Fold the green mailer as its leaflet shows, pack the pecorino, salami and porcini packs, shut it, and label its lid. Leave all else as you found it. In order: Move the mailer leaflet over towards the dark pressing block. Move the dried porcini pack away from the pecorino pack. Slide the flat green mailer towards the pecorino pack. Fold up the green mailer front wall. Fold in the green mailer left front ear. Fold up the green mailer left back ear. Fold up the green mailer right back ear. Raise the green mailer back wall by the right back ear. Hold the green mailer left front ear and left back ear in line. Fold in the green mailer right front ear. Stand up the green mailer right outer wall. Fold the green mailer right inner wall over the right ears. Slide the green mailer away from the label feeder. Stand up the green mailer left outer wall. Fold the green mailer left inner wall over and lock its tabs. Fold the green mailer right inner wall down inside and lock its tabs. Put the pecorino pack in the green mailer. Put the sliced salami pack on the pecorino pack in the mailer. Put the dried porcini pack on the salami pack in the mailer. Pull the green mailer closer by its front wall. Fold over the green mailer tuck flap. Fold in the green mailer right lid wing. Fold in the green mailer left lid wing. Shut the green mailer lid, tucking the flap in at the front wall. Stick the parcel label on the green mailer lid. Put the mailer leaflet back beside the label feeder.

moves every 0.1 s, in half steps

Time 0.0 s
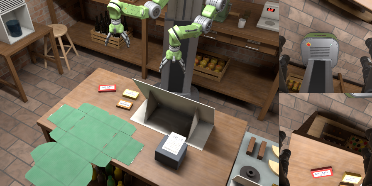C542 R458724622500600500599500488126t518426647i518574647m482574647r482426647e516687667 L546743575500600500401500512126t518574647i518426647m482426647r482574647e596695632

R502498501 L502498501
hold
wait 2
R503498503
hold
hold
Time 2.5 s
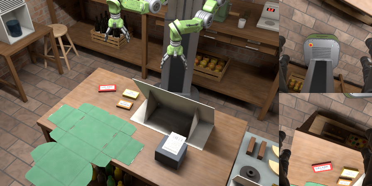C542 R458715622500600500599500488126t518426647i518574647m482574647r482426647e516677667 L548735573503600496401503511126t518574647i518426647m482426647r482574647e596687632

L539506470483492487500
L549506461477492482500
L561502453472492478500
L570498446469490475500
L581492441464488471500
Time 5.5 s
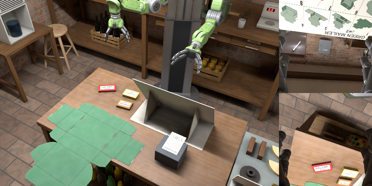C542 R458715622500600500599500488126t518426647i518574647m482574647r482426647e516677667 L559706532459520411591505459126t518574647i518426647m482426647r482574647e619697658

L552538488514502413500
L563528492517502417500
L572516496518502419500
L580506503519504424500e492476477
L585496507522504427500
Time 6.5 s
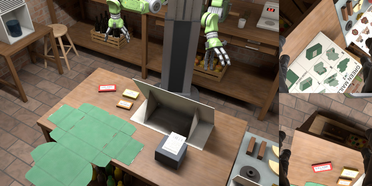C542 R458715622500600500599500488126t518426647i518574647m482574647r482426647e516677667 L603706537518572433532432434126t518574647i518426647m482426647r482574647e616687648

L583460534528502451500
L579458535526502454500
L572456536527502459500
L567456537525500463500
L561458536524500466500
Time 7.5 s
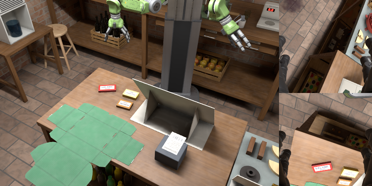C542 R458715622500600500599500488126t518426647i518574647m482574647r482426647e516677667 L634686555559572464495458409126t518574647i518426647m482426647r482574647e616678643

L521478519509500488500
L516484515507498492500
L510492508504498495500
L505496504
hold
L501498503500500500500
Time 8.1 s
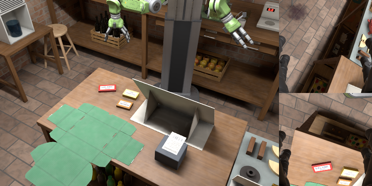C542 R458715622500600500599500488126t518426647i518574647m482574647r482426647e516677667 L637683557563570467493463407126t518574647i518426647m482426647r482574647e616677642

hold
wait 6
Re496512499
Re493522495 Le500492504
hold
hold
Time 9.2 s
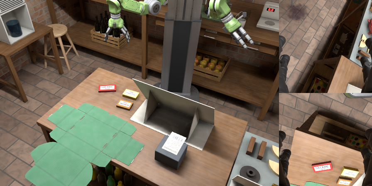C542 R458715622500600500599500488126t518426647i518574647m482574647r482426647e515680666 L637683557563570467493463408126t518574647i518426647m482426647r482574647e616676643

hold
hold
B501501499
B506506493
B514514483
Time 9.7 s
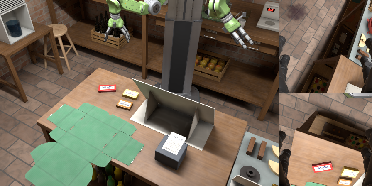C542 R458715622500600500599499487126t518426647i518574647m482574647r482426647e516680666 L636683556563570466492462408126t518574647i518426647m482426647r482574647e616676642

B523522473
L509506493 B531529465
B537535458
B543539451
B547542446
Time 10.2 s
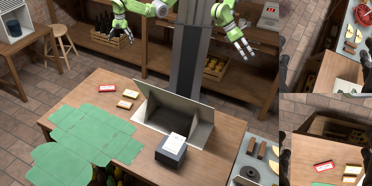C542 R465715618500600500596500472126t518426647i518574647m482574647r482426647e527680655 L631683526557570457478462410126t518574647i518426647m482426647r482574647e623677617

B550544444
B549545444
B549544444
B546541447
B542538451
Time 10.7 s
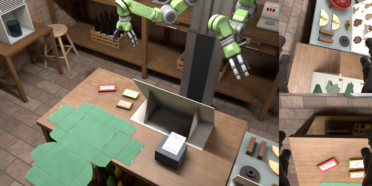C542 R472715613500600500589500455126t518426647i518574647m482574647r482426647e540680636 L617684491548570447462463415126t518574647i518426647m482426647r482574647e626676579

B536534458
B530528466
B523521474
B514513483
hold
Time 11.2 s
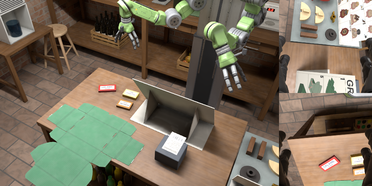C542 R475715608500600500583500444126t518426647i518574647m482574647r482426647e545680624 L605684470541570442452463420126t518574647i518426647m482426647r482574647e625676557

hold
L501494509
hold
hold
hold
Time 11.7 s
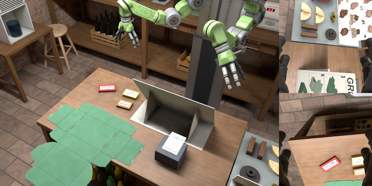C542 R475715610500600500583500444126t518426647i518574647m482574647r482426647e545680624 L604683472542570442452462421126t518574647i518426647m482426647r482574647e624676557

hold
hold
hold
hold
hold
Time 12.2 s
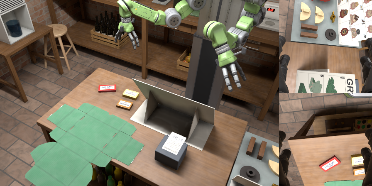C542 R475715610500600500583500444126t518426647i518574647m482574647r482426647e545680624 L605683471542570442452463421126t518574647i518426647m482426647r482574647e624676557

hold
R500500500502496501500
R497502501506492502500
R494502504509488505500
R492502505510484506500
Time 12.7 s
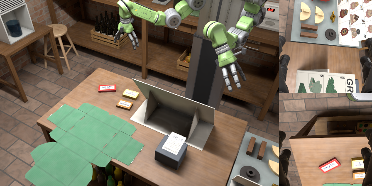C542 R473716610498600504587504450126t518426647i518574647m482574647r482426647e545680623 L604683471542570442452463421126t518574647i518426647m482426647r482574647e624676557

R487502506512480507500
R483502504513476509500e500502496
R478502502517472513500e501502496
R473500498518466514500e503502497
R468498494521462517500e501504496
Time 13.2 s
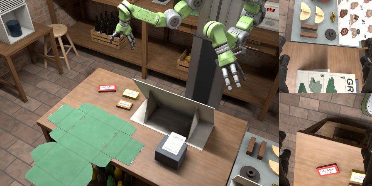C542 R467716610485597517595519476126t518426647i518574647m482574647r482426647e545681622 L604683471542570442452463421126t518574647i518426647m482426647r482574647e624676557

R461494489523460519500e504504495
R457492483522458521500
R451486472523454524500
R447480460524450526500
R444474446525446531500e505508493
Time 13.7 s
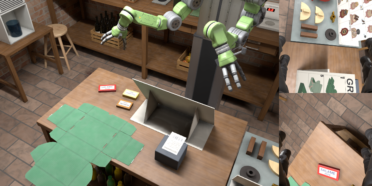C542 R452713603456586525589539523126t518426647i518574647m482574647r482426647e545684621 L604683471542570442452463421126t518574647i518426647m482426647r482574647e624676557

R443470431526444533500e507506494
R447464415524442537500e508506495
R453456398521438540500
R462448381520436542500
R475440364519436546500
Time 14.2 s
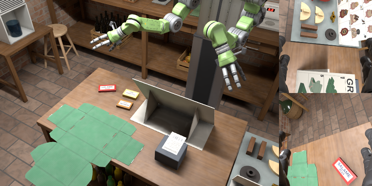C542 R439703579423564510552552568126t518426647i518574647m482574647r482426647e546685619 L605683471542570442452463421126t518574647i518426647m482426647r482574647e624677557

R494434350515434549500
R513430338512432552500
R534424333507432554500e508508495
R551418340503436555500e508504497
R557410359492444553500e505504493
